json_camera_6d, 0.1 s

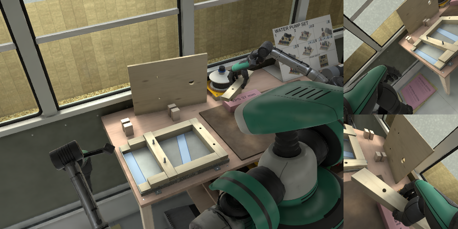R 312 -140 1476, 5 81 58, -85 -27 45, 32, tips 15 22 124, 21 69 126, 4 69 125, -12 68 122, -27 67 109. L -257 198 966, 7 81 58, 26 54 -80, 80, tips 15 1 125, 21 -94 125, 4 -94 126, -13 -95 121, -28 -95 107. Base. Camera 950, -6 -79 -60
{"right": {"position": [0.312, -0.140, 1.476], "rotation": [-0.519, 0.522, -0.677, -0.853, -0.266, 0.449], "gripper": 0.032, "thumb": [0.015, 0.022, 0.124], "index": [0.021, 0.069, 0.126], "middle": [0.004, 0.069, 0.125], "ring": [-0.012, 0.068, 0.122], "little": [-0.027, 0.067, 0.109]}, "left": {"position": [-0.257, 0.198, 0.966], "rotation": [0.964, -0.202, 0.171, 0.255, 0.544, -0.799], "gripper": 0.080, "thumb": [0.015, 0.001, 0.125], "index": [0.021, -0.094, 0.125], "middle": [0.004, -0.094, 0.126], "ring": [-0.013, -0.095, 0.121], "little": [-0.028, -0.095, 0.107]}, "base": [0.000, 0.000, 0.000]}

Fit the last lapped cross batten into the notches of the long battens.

{"right": {"position": [0.251, -0.110, 1.449], "rotation": [-0.412, 0.545, -0.731, -0.910, -0.197, 0.366], "gripper": 0.017, "thumb": [0.015, 0.053, 0.114], "index": [0.021, 0.052, 0.121], "middle": [0.005, 0.062, 0.123], "ring": [-0.013, 0.065, 0.121], "little": [-0.027, 0.065, 0.109]}, "left": {"position": [-0.257, 0.198, 0.966], "rotation": [0.964, -0.202, 0.171, 0.256, 0.545, -0.799], "gripper": 0.080, "thumb": [0.015, 0.002, 0.124], "index": [0.021, -0.094, 0.125], "middle": [0.004, -0.094, 0.126], "ring": [-0.013, -0.095, 0.121], "little": [-0.027, -0.095, 0.107]}, "base": [0.000, 0.000, 0.000]}
